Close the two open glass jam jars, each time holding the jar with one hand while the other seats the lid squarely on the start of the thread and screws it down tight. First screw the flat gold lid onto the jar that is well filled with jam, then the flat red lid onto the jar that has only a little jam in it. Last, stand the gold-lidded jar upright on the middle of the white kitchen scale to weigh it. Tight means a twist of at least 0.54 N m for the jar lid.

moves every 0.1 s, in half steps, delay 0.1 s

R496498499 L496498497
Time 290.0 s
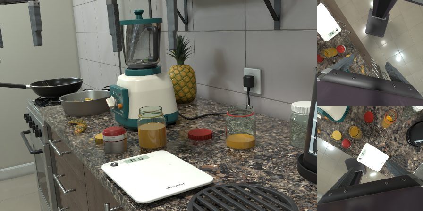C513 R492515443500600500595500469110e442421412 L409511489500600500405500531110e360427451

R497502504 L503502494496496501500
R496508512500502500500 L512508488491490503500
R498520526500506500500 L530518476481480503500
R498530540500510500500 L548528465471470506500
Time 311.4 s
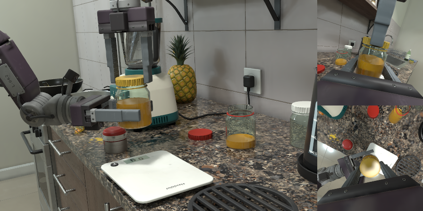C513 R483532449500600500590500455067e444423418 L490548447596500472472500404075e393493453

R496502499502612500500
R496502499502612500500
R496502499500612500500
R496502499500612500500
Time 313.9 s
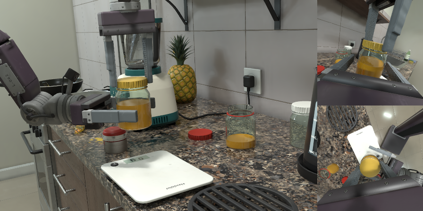C513 R483533449500600500405500467067e445424419 L490547447596500472472500404110e393493453

hold
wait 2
R505496495
R517496493
R534494487
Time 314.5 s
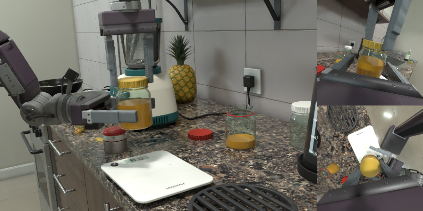C513 R484533448500600500406500467067e445424419 L490547447596500472472500404110e393493453

R547494485 L498498498
R559494483500498500500
R565494488500496498500
R560494507500488498500
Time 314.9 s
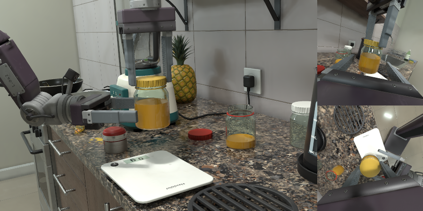C513 R495533446499600500406499466067e451427418 L490547447596500472472500404110e393493453

R550494530500480498500
R538496557500470498500
R526496579503464496500
R512500589502460498500
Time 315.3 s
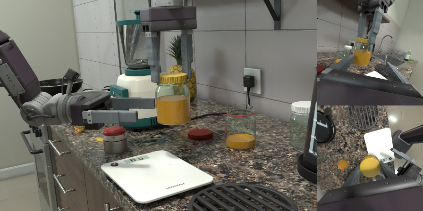C513 R506533454499600499413499451067e458433422 L490547447596500472472500404110e393493453

R498506587502458498500
R483520580502458498500
R468530574502460498500
R451538567502462500500
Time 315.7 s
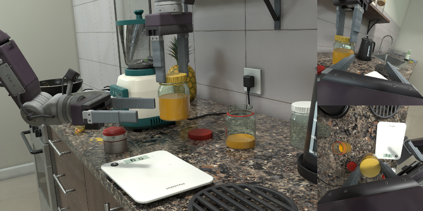C513 R505537472500600500431500427067e460442433 L490547447596500472472500404110e394493453

R444544562502464500500
R443550554500466500500
R450552547500470500500
R462550535502478500500
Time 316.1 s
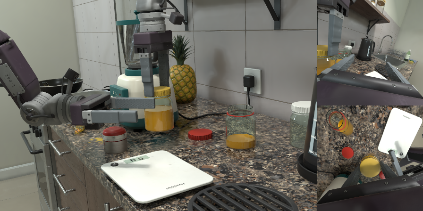C513 R495547484500600499452500412067e458448441 L490547447596500472472500404110e394493453

R474546522502486500500
R484536510
R494526501
R496514497
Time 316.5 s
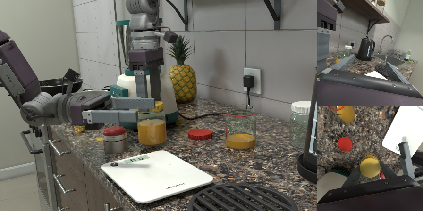C513 R491557489500600500460500408067e457454447 L490547447596500472472500404110e394493453

R498504498
R496498497
hold
hold
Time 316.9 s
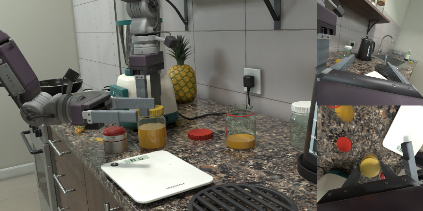C513 R491559489500600500460500408067e457455447 L490547447596500472472500404110e394493453

hold
R496498499500500500540
R496498499500500500540
R496498497500500500537
hold
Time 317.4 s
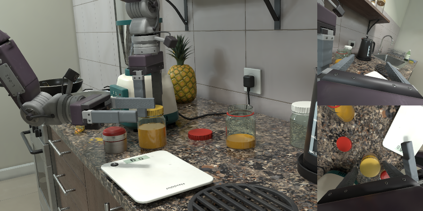C513 R491559489500600500460500408103e457455447 L490547447596500472472500404110e394493453

hold
R498490500
R498480498500498500500
R507470497498496498500
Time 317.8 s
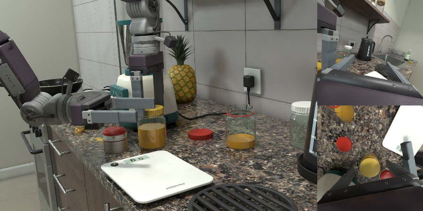C513 R491559489500600500460500408109e457455447 L490547447596500472472500404110e394493453

R517464493499492496500
R539466486497484491500
R558472481496476485500
R578484478495470481500
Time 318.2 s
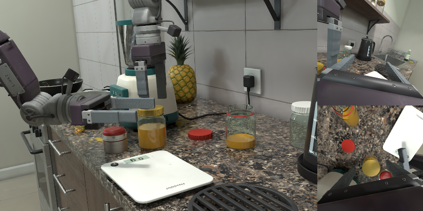C513 R495553488503600499466500406109e457453445 L490547447596500472472500404110e394493453

R591492474493464479500
R597496473496462475500
R599498473498460473500
R599498473500460474500
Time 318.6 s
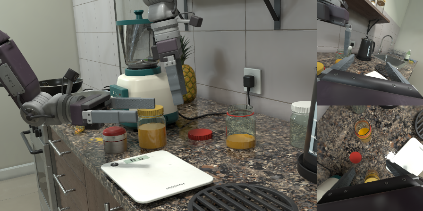C513 R514551483518598498490500400109e462455443 L490547447596500472472500404110e394493453

R597496475502462476500
R589496478501466478500
R576496482503470480500
R554496488502478484500
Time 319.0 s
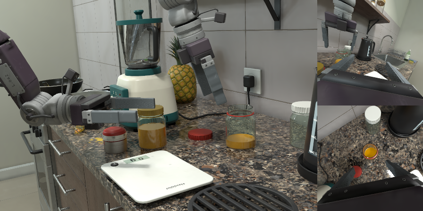C513 R534551478533594506517500402109e468457438 L490547447596500472472500404110e393493453

R534496491502486488500
hold
hold
R498498500
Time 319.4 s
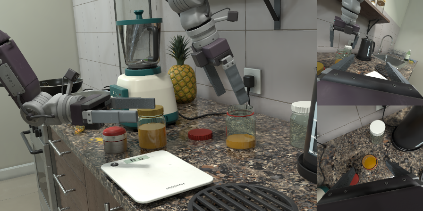C513 R543550476539591511529500404109e470458435 L490547447596500472472500404110e393493453

hold
hold
R500506500
R504516501
